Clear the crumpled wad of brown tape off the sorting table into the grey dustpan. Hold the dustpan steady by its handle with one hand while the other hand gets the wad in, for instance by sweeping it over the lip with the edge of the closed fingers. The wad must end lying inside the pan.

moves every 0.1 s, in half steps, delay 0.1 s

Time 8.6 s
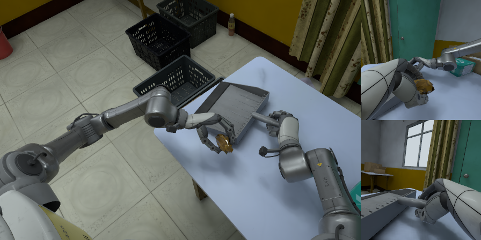C554 R552706383475572565547450573006t517540633i525563635m506561634r489558631e546640258 L509688357548572450416521449034t515474634i525424635m507423635r488425632e385693382

Rt498507498i498492498m500499500r500499500 L523476594499478498500t500490498i499505499e519486511
Rt498507498 L526492594502478499500t500488497i499506499e516488508
Rt498507498m500498500 L526508594502478499500t500488497m500504499r501501499e515494503
Rt498508498r500499500 L525524593500478497500t500488497i500506499e516502498
Rt498508498 L523540584500478497500t500489498e515512490
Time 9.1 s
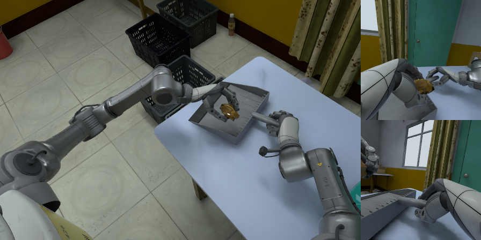C554 R552706383475572565547450573005t517540633i525563636m506560634r489557631e546639258 L516684384558571460428521434034t515474634i524424635m507423635r488425632e389689385

Rt498508498 L519558572500478497500t500489498r500500499e512520483
Rt498507498 L515574554502478499500t500489498e510528477
Rt498507498 L509576537502484499500t500488498e507530474
Rt497507498 L505566519502492499500t500488497r500499500e505526478
Rt497507498 L502552509t500488497
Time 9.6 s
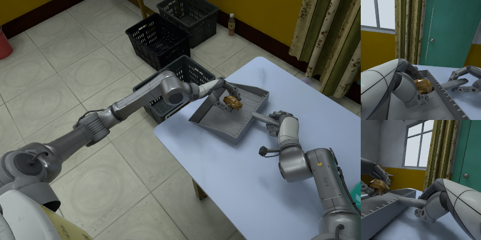C554 R552706383475572565547451573005t517540634i525563636m506559634r489556631e546639258 L521699403565570470441521422034t515474634i525424635m507423635r489425631e391694381

Rt497507498 L500540500t500488497
Rt497507498 L499524498t499491498i499505499m500503499r500499500
Rt497507498 Lt499492498i499504499
Rt497507497 Lt499492498r500498501
Rt497507497 L500504497t499490498i500505499
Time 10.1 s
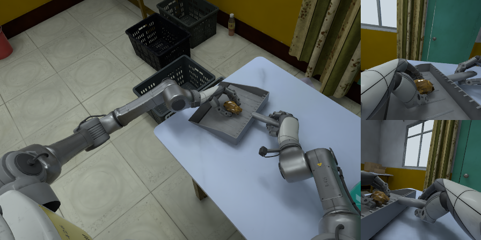C554 R552706383475572565547450573005t517540634i524563636m506559634r489556631e546640258 L521708404566570471442522422034t515474634i525424635m507423635r489424630e390696379

Rt497507497 Lt500489498i500506499
Rt496507498 Lt500494499i500503500m500502500r499500500
Rt496507498 Lt500501500i499500500m500501500r500501500
Rt496507498 Li499499500m500499500r499500500
Rt496508498 Lt500501500r500499500
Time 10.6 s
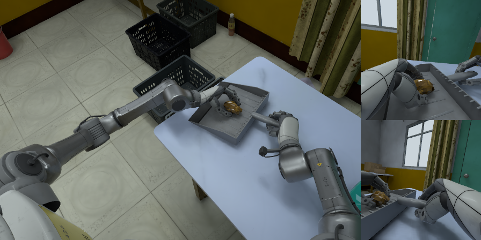C554 R552706383475572565547450573005t517539633i524562636m506559634r489556631e546640259 L522708404566570472442523421035t514474634i525423636m507422635r490423630e390696379

Rt496508498 Lt500501500i500499500m500499500r500498500
Rt496508498 Lt500502500i500499500m500499500r500497500
Rt496508498 Lt499507500i500495500m500495500r500494500
Rt496508498 Lt498512500i500491500m500490500r499490501
Rt496508498 Lt498514500i500493500m500492500r499491501
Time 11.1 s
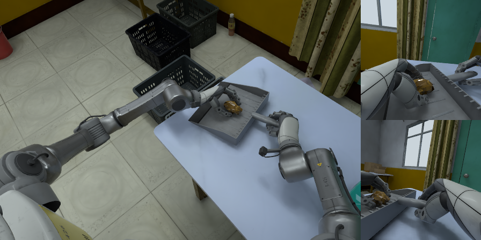C554 R552706383475572565547450573005t517539634i524562636m506559634r489556631e546640258 L522709404566570471442522421038t514475633i525420636m507420635r490420630e390696379

Rt496509497i500493498 Lt498515500m500497500r499496501
Rt496509497 Lt498514500
Rt496509497 Lt498514501
Rt496508497 L498504497t498515501i500498500m500499500r500498500
Rt496508498 L496504498t497518500i500494500m500495500r500495500
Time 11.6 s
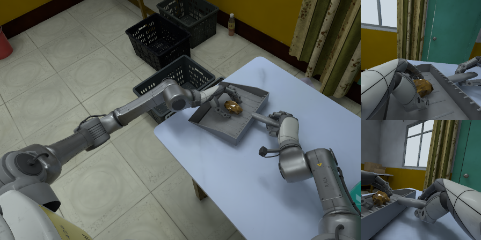C554 R552706383475572565547450573006t517538634i525562636m506559634r489556631e546640258 L522708404566569471442522421053t513483633i525414636m507413635r489413632e391696379

Rt496509498 L495504497t497522499i500491500m500491500r500491500
Rt496509498i499494498 L495502497t497523498i500492500m500492500r500492500
Rt496510497 L487496500t497520497
Rt496510497 L477488503t498516497
Rt498505499i499497499 L463470509
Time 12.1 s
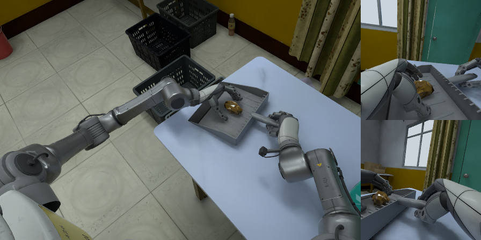C554 R552706383475572565547450573006t516538634i525561636m506559634r489556631e546640258 L520707405566570471442522421081t510501634i525404636m507404635r489403632e389695380

Rt500499501i500499500 L449450512t501496501
Rt500498501i500499500m500501500r500501500 L439436513t502488502e455478518
Rt500498500i500500499 L435432508t502487502
Ri500500499m500502500r500502500 L434432504t501491501
Rt500499499i500501499m500502500r500502500 L433430502
